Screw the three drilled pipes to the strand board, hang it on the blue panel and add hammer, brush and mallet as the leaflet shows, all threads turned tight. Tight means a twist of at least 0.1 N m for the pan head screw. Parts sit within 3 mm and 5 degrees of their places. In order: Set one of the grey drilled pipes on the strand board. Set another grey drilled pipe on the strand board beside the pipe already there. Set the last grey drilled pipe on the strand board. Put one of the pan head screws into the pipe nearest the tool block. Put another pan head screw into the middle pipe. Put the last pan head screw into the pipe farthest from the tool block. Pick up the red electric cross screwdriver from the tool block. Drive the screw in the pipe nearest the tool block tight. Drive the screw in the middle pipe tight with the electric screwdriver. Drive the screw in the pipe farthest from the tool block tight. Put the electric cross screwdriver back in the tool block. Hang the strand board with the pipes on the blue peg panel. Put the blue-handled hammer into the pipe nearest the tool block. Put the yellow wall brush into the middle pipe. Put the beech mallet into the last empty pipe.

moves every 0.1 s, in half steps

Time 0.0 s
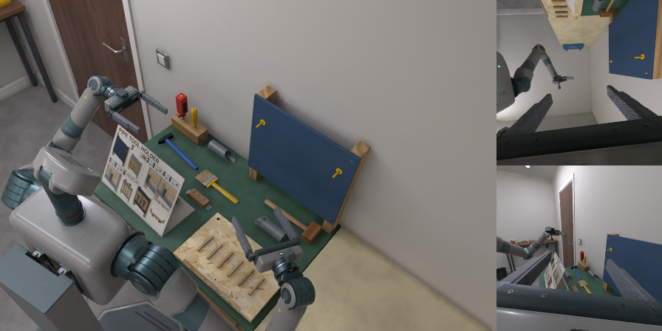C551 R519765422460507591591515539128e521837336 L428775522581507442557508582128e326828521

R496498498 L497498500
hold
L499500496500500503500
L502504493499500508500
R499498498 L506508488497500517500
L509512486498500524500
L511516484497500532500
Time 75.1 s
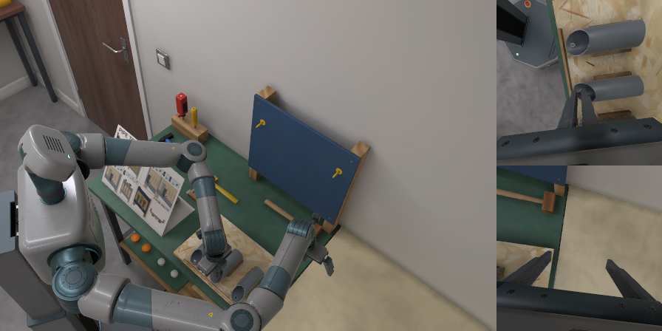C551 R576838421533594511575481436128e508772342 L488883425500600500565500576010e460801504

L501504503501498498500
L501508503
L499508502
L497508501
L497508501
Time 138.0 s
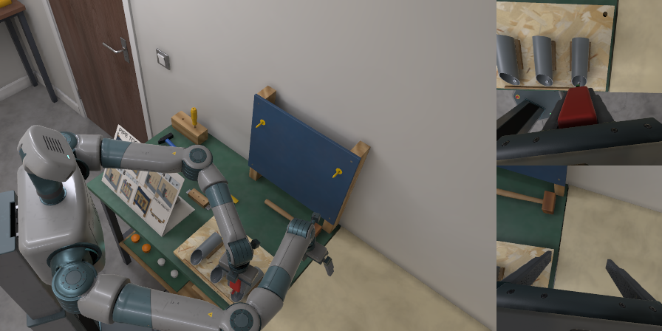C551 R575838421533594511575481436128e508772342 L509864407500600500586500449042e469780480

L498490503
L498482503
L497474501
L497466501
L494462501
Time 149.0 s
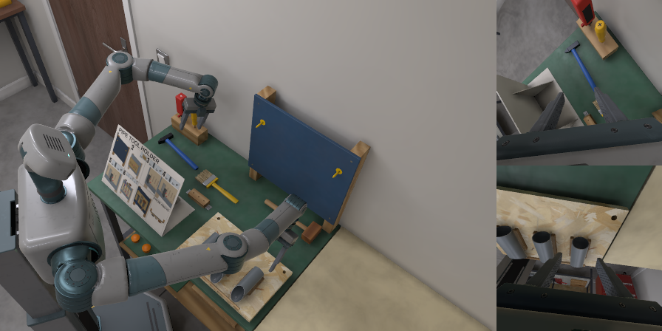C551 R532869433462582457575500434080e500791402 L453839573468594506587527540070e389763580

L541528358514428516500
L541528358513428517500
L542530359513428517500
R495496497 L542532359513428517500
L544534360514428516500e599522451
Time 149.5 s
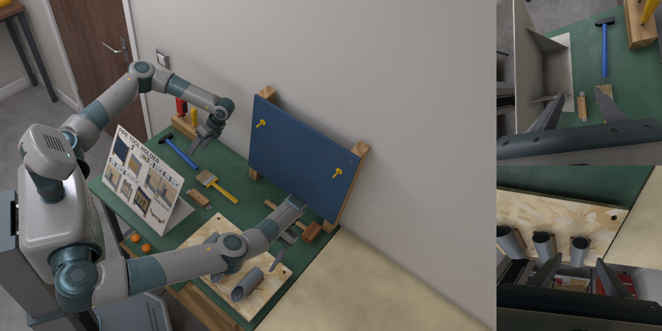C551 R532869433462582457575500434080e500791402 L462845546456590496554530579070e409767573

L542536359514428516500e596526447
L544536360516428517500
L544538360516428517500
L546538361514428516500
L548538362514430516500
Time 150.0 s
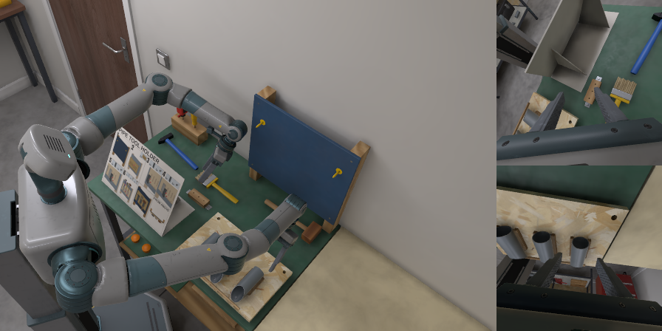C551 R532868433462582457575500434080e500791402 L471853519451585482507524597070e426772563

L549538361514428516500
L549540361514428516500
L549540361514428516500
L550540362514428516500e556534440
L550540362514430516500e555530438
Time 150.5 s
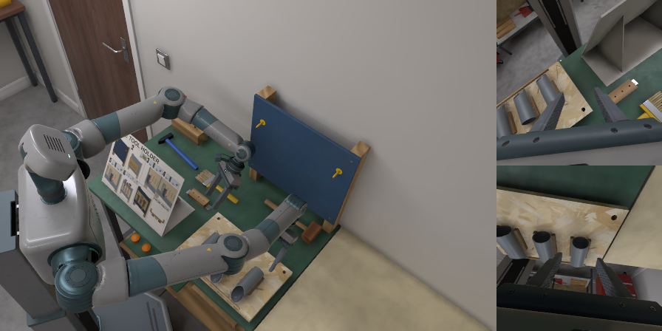C551 R532868433462582457575500434080e500791402 L481861493454582467459513590070e438779552

L548538370515432514500
L545534382513438513500
L538528401510448511500
L529524424507460507500
R495498497 L519516446504472505500
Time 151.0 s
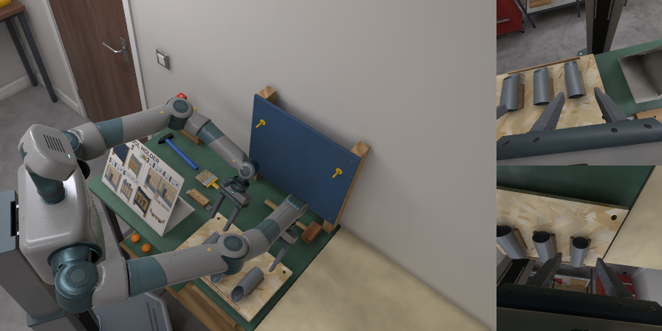C551 R532868433462582457575500434080e500791402 L489867472461582458428501569070e446783542

L509508470503484502500
hold
hold
hold
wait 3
R494498494
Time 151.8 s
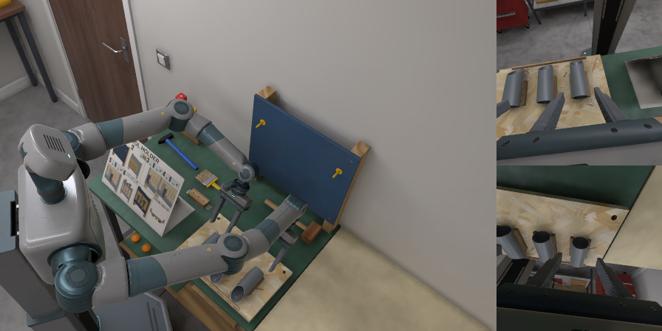C551 R532869433462582457575500434080e500791402 L490868470462582457425500566070e446784541

R493498493 L497500501
hold
R494496494
hold
hold
hold
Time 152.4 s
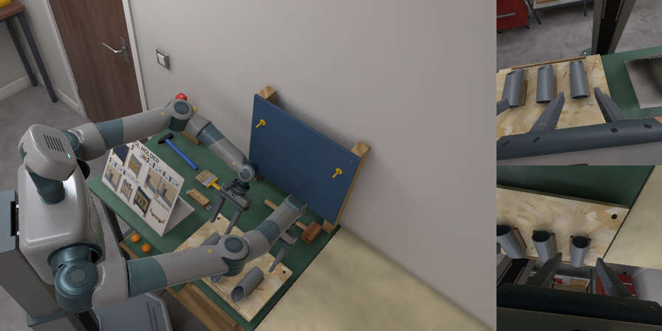C551 R532868433462582457575500434080e500791401 L490869470462582457425500566070e446784541

R489514488500500500490 L490514489
R481532481 L482532480
R473554471 L473554467
R469566467 L469566462
R471562468 L473564464
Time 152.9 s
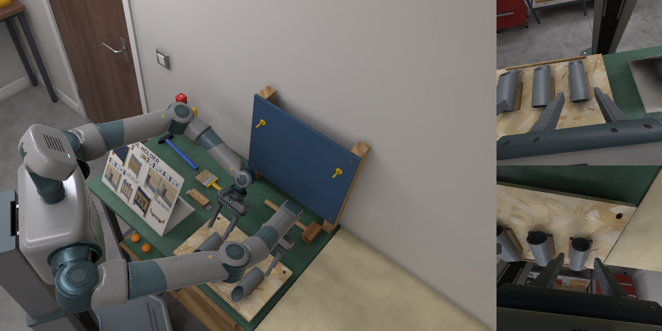C551 R529875430462582457575500434070e501795396 L487875466462582457425500566070e446788539

R473554471 L474554470
R479542477 L480542476
R482532484 L481534481
R486522489 L487522487
hold
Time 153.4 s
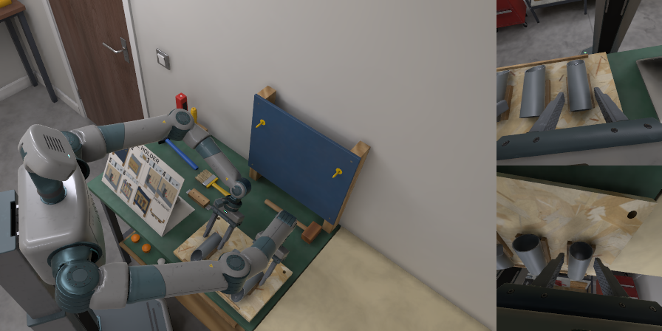C551 R525884426462582457575500434070e501800391 L483884461462582457425500566070e446794537

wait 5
R498496499
hold
hold
R498498499
hold
hold
hold
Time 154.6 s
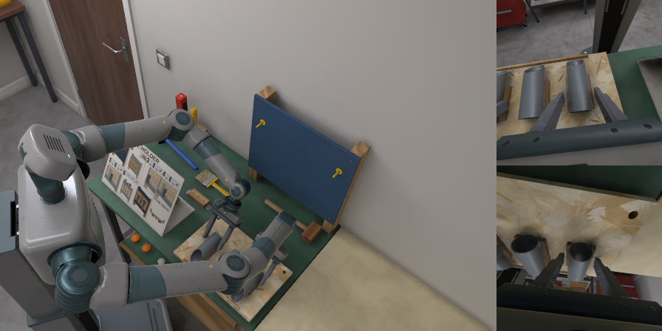C551 R525885426462582457575500434070e501800391 L483885461462582457425500566070e446794537

R497498498500500500460 L498498499500500500460
R497498498500500500460 L498498499500500500460
R497498498500500500460 L498498499500500500460
R497498498500500500490 L498498499501500498490
R497498498500500500490 L498498499501500498490
R497498498500500500490 L498498499501500498490
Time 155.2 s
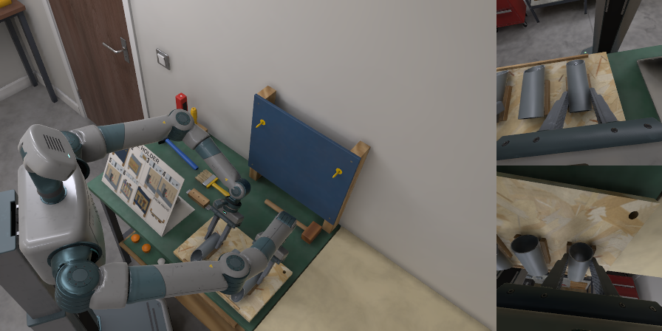C551 R525885426462582457575500434049e501800391 L483885461462582457425500566049e446794537

hold
hold
R500488500 L500488500
R502470504501500498500 L502472504
R509446512505500496500 L509448512504500498500
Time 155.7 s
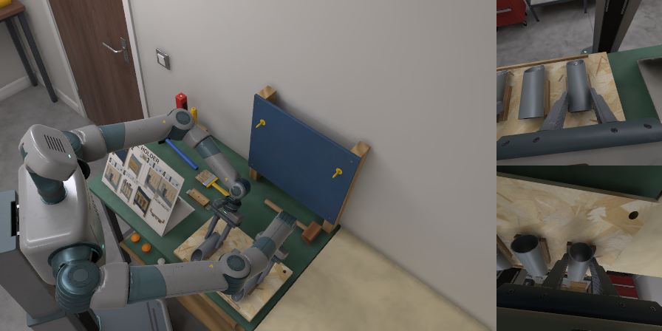C551 R525884426463582457576500434049e501800390 L483884461463582457424500566049e446794538

R515420521508500491500 L517422522507500493500
R520412532516500486500 L522414533516500486500
R525416539522500480500 L527416540522500480500
R529428544528500477500 L531426545526500476500
R533436546530500474500 L533436546529500476500
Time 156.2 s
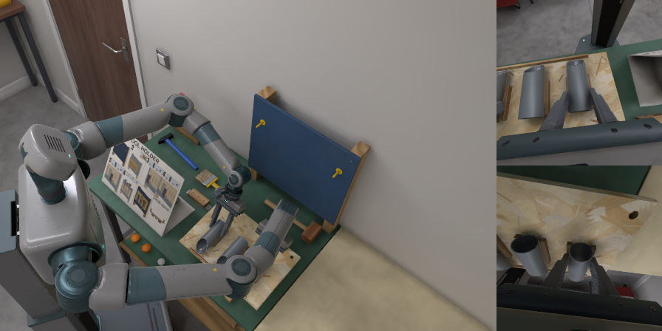C551 R531869433472591468575500434049e506790383 L489870469473591468424500566049e446780542

R532442548533500473500 L534442547532500475500
R532444548534500472500 L534444547531500472500
R531444549534500472500 L532444548533500473500e503416495
R531442549534500472500 L532444548531500472500
R532444548533500473500 L532444548531500472500
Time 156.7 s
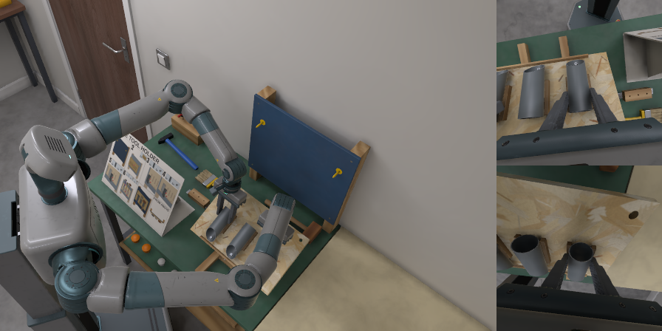C551 R537860443491599490575500434049e509784372 L496860478491599490424500565049e446763543

R533444549533500473500 L533444549531500472500
R533444549534500472500 L533444549533500473500
R532444551534500472500 L533446549534500472500
R532446551534500472500 L533446549534500472500
R532446551534498472500 L533446549532500471500
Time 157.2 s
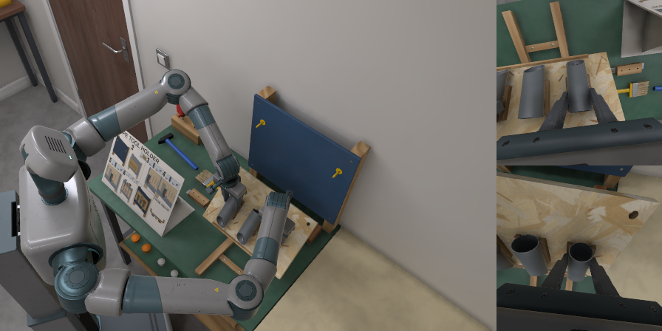C551 R545850452510599512575500434049e509780364 L503851488510599512424500565049e446750540

R532446551534500472500 L533448549533500473500
R532446551534500472500 L535448550531500472500
R532448551534500472500 L535448550534500472500
R534446552534498472500 L535448550534500472500e509462475
R534446552534498472500 L535448550534498472500e512468472
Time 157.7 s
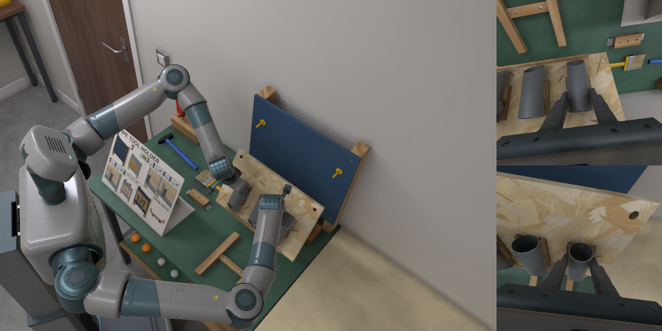C551 R552841463529590533576500435049e509781358 L510842498529590533424500565049e446741537

R534446552534500472500 L534448552534498472500e512472472
R534446552534500472500 L536450553534498472500e511478474
R535448554534500472500 L535450554534500472500e510492480
R536446553534500472500 L536448553534500472500e510512492
R536448553534498472500 L536448553534498472500
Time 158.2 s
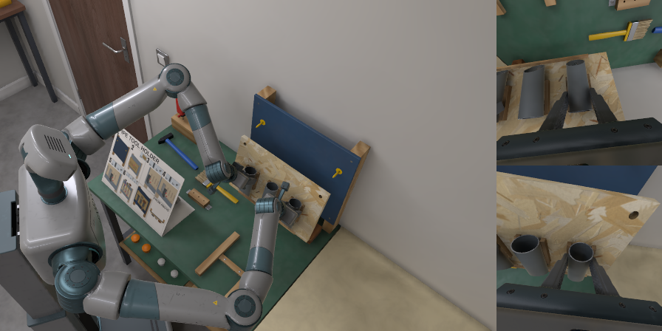C551 R560832473544573552576500435049e509784356 L518833509544573552424500565049e447737533

R534450552533498473500 L536452553531500472500
R534456552528500477500 L534458552526500476500
R530466547520500482500 L532468548520500482500
R527476540514500490500 L529478541
R519484530509498494500 L522486530e502524508
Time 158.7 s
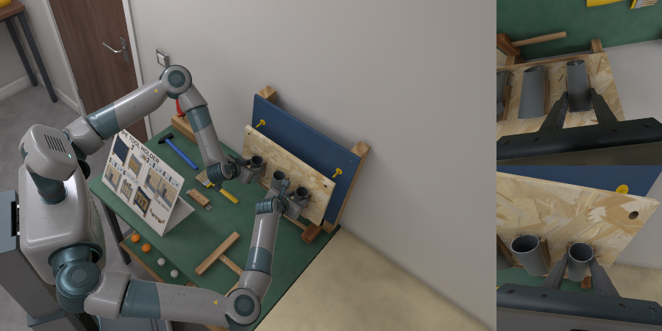C551 R567827483553559561576500435049e508789359 L526827518553559561424500565049e448738534

R510488518 L511490516505498496500
L503492507
hold
hold
hold
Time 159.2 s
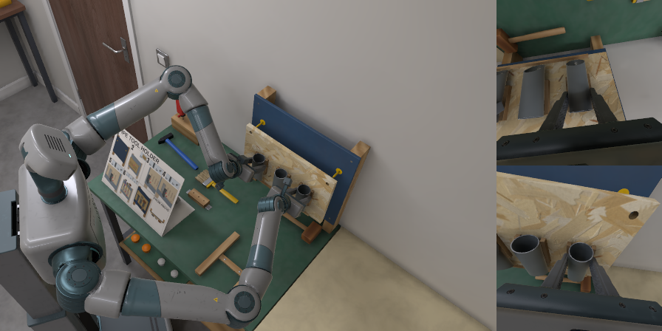C551 R569826484553558562576500435049e508789361 L527827520553558562424500565049e448740535

R498490503 L499492502504498498500
R500490507504498498500 L500490507
R503488511 L504488509505498496500
R503488511 L504488509
R504488509504500498500 L505490510
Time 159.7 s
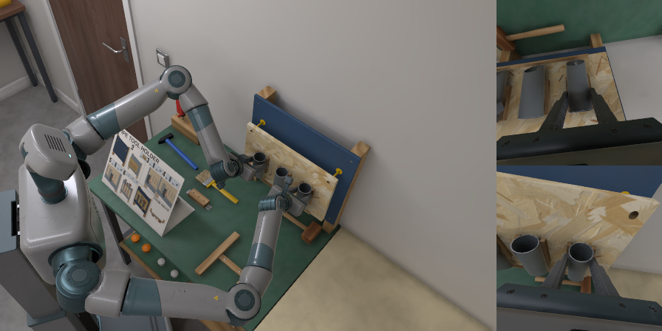C551 R570826486553558563576500436049e508789362 L528826522553558563424500564049e448740535

R504490509 L505492510
R504492509 L507492511
R505492510 L507494511
R505492510 L507494511
R505492510 L505494510
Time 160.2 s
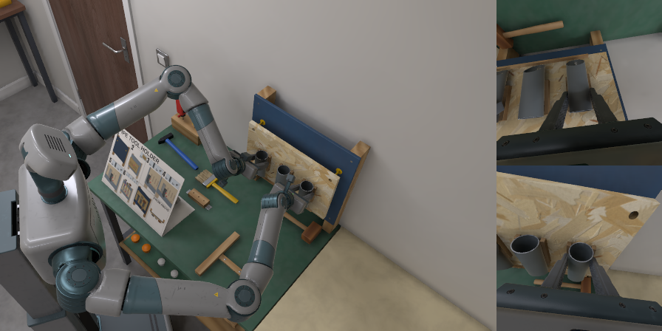C551 R572826489553557563576500435049e508789365 L530826524553557563424500565049e447741536

R504492509 L505494510
R504492509 L505492510
R504492509 L507492511505498496500
R505492510 L507492511
R505492510 L507494511
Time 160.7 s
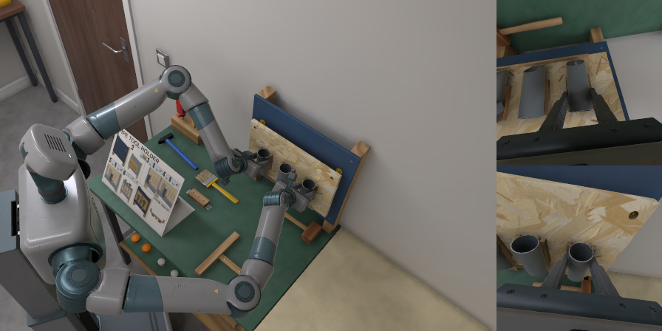C551 R574826491553557563576500435049e508789368 L532826526553557563423500564049e447741537

R504492509e500494519 L507494511
R505492508e500494519 L507494511
R505492508e501494522 L505492510
R504492509e499496521 L505492510
R504492509 L505492510
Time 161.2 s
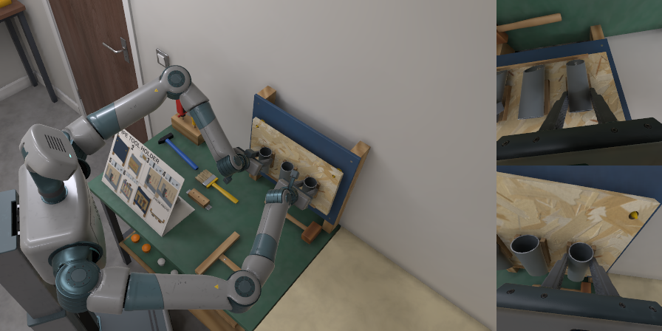C551 R576826493553557563576500435049e508788371 L534826529553557563423500564049e447742537

R506494509 L507494511
R506494509 L508496510
R505496508 L506496509
R503494507 L505496508
R500496504 L501496506
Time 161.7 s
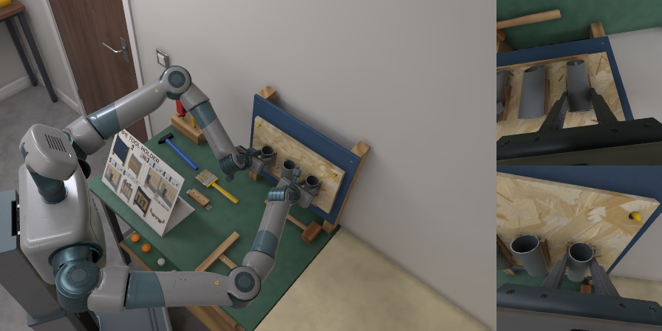C551 R578826496553557563576500435049e508787374 L536827531553557563423500564049e446743538

L501496503
R497494498 L499496502
R497494498
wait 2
L497494498
hold
R497494498504500498500
hold
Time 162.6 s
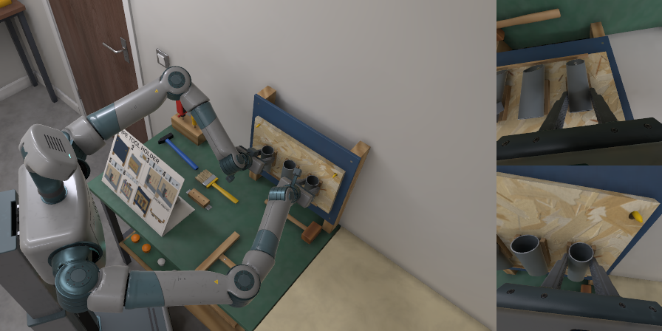C551 R578826496553557563576500436049e508787375 L536827531553557563423500564049e447743538

hold
hold
hold
hold
R497496498503500499521 L497496498500500500521
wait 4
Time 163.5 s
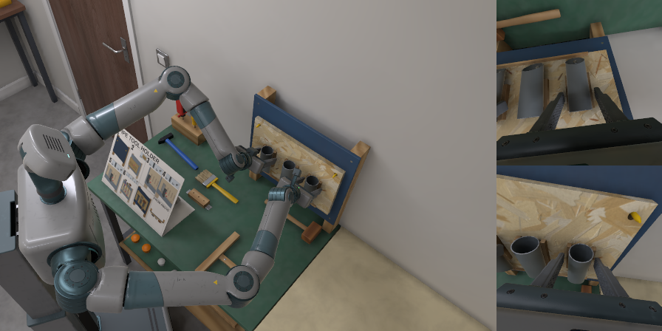C551 R578826496553556563577500436070e507788375 L536826531553557563423500564070e447743538

hold
hold
R487490490 L489490491
R479478477 L480478478
R461462460 L464460463498500499500
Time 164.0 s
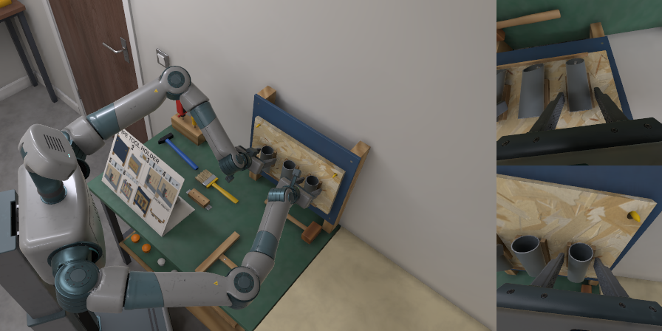C551 R577825495553556563576500435070e508788373 L535826530553557563423500564070e447742538

R447446446500496500500 L447444453497498498500
R423436438500488500500 L425430470489492498500e467450519
R400430438500476500500 L408426500479486499500e440444548
R378432446500464500500 L396434539468478499500e408450580
R363436455500454500500 L390446571460474501500e386468601
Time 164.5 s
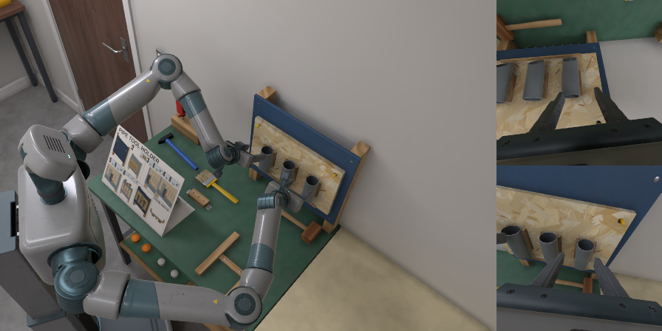C551 R563814484547556568582500443070e509783356 L521814527550561561420506559070e438733544

R355440464499448502500 L389474589455470500500e372490611
R352440465499444502500 L388500598453468499500e368514611
R352442465499442502500 L389528596453468499500e365534607
R352440462500442500500 L390546590454468498500e370548596
R350442461500442500500 L391558585456470499500e368556588
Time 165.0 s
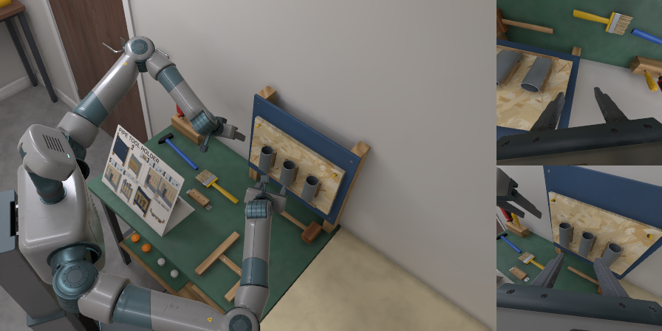C551 R535803477521556580597500475070e507775339 L500814545539578548410522538070e412735565

R348440460500442500500 L392564584456470499500e364562578
R348440460499440502500 L393566582456470499500e361566569
R349440458499442502500 L395570583456470499500e361568557
R360442460501444503500 L398572581456470499500
R373448462501450503500 L399574579456472499500
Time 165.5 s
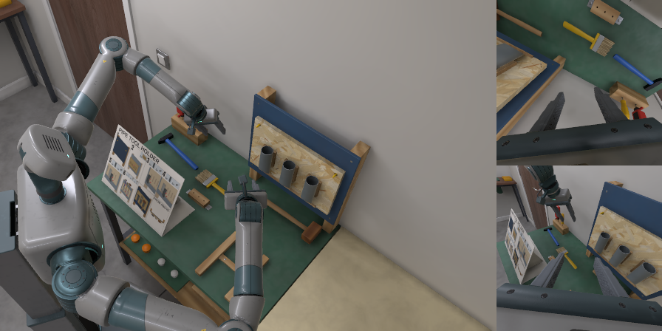C551 R506791469490557582599500512070e505771331 L480828561532590530405530510070e384747579

R393458467501458503500 L402576575456472499500
R415466473500466500500 L403580574458472500500
R443476481500476500500 L404582572459470498500
L405584570459470498500
L407586570457470497500
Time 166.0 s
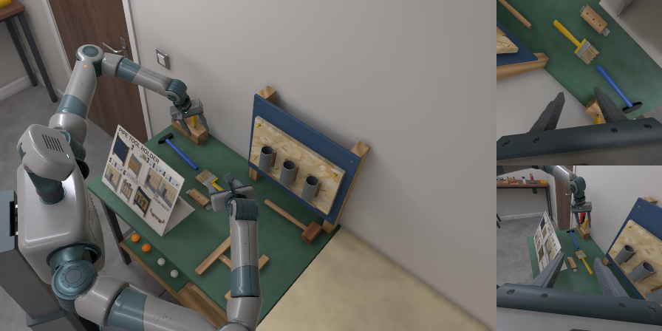C551 R491785465473557578594500533070e505771330 L461844576529595508406530483070e359761583

L408586568456472499500
L408586568456472499500
L410584569459472498500
L410584569459470498500
L410582569459470498500
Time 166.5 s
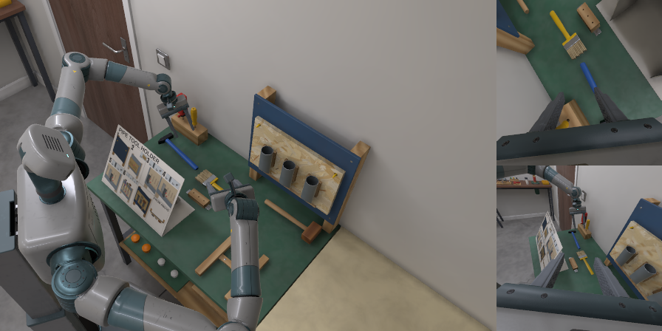C551 R491785465472557578594500534070e505771331 L443861590530594485412522457070e344768582

L410582569459470498500
L412582570459470498500
L417576566461472499500
L425568560463476498500
L441554550472480497500
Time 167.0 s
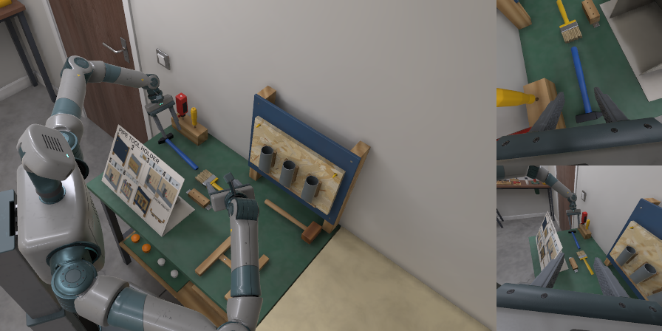C551 R491785465472557578594500534070e505771331 L426878604535587466423506437070e346773582

R498498496 L455540538479484496500
L471524524488488497500
hold
hold
hold
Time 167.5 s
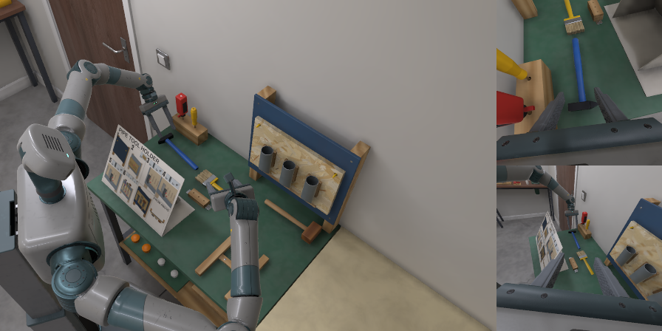C551 R491785465472557578594500534070e505771330 L420884609540583460428501431070e350777582

L499498497
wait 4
R499500494
hold
hold
R499498497
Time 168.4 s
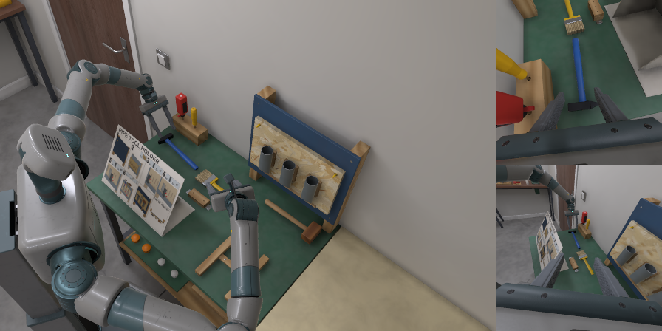C551 R491785464472557578594500534070e505771330 L420884609540583460428501431070e350777582

hold
hold
L503512488499502502477
L509528477
L517546468
L521554466499502502500
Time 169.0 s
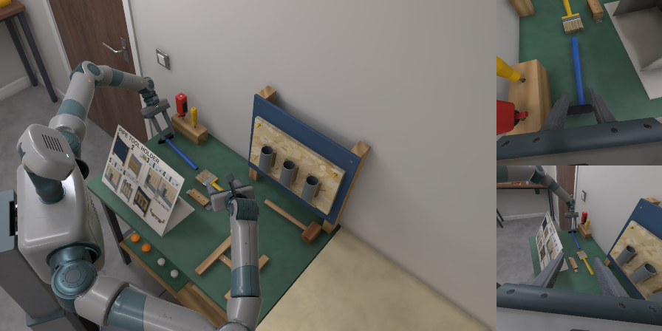C551 R491785464472557578594500534070e505771330 L422888606539583459427500431047e353779582

L522552469
L519544474
L515536479
L512528481
L508518486
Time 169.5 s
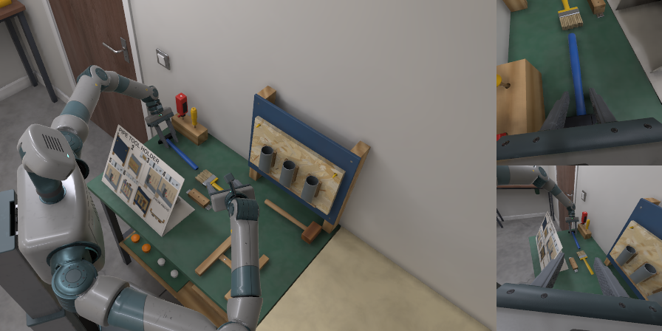C551 R491785464472557577594500534070e505771330 L426897602538583458427499432047e358783582

hold
hold
hold
hold
L498496499500500500460
L498496499500500500460
